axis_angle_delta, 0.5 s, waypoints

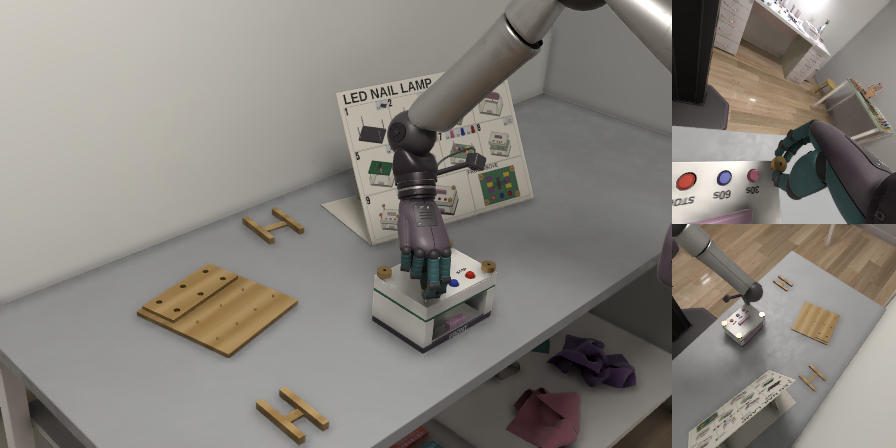R 459 230 124, 1 1 -100, -85 53 -1, 17, tips 15 30 124, 24 62 125, 7 62 126, -11 43 56, -22 42 51. Base. Camera -275 1161 891, 62 -61 -49, -69 -73 3

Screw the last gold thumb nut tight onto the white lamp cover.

position: 0.1 0.0 -0.8; rotation: 0.13 0.00 -0.99 6.5; gripper: 0.2; thumb: 0.1 1.2 -0.3; index: -0.1 -0.5 -0.1; middle: 0.0 -0.6 -0.2; ring: 0.0 0.0 0.0; little: 0.0 0.0 0.0
